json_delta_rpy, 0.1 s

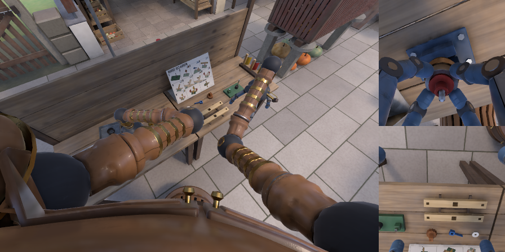R 718 -269 331, 0 0 -100, 0 100 0, 195, tips 0 -110 179, 109 0 179, 0 109 179, -109 0 179. L 476 432 118, 0 -1 -100, 92 -39 0, 39, tips 0 29 179, 30 0 178, 0 -30 178, -29 0 178. Base. Camera 104 11 1057, 48 8 -87, 16 -99 0

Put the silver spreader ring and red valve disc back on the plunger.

{"left": {"position": {"x": 0.0, "y": 0.0, "z": -1.1}, "grip": 0.12}}
